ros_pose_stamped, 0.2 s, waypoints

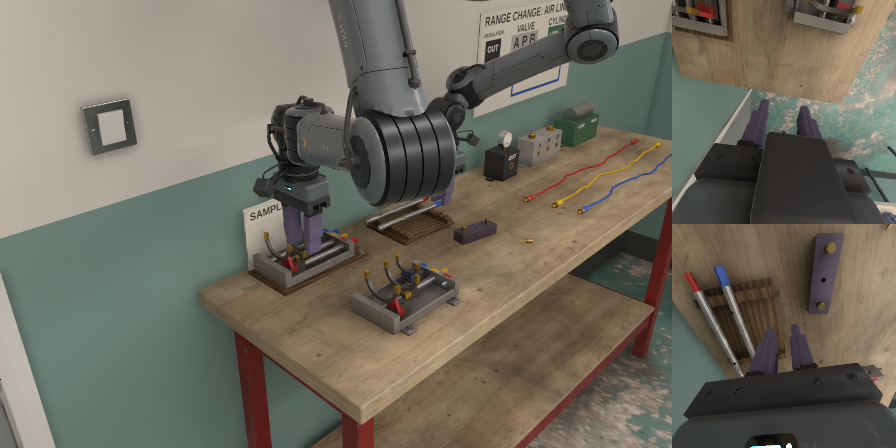R 293 -327 98, 0 0 -100, -100 4 0, 22. L 200 182 205, 0 0 -100, -100 0 0, 42. Base. Camera -528 760 692, 67 -60 -44, -68 -73 -3
right_pose: {position: {x: 0.2931, y: -0.3274, z: 0.0980}, orientation: {x: 0.694, y: -0.720, z: -0.001, w: 0.001}}
right_gripper: {position: 0.0216}
left_pose: {position: {x: 0.2001, y: 0.1817, z: 0.2052}, orientation: {x: 0.708, y: -0.707, z: 0.003, w: 0.000}}
left_gripper: {position: 0.0419}
base: {forward: 0.0000, left: 0.0000, turn_left: 0.000}

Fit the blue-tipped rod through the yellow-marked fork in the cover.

right_pose: {position: {x: 0.3328, y: -0.3751, z: 0.0956}, orientation: {x: 0.688, y: -0.726, z: -0.001, w: 0.001}}
left_pose: {position: {x: 0.2004, y: 0.1820, z: 0.2052}, orientation: {x: 0.708, y: -0.707, z: 0.002, w: 0.001}}
base: {forward: 0.0001, left: 0.0000, turn_left: 0.000}
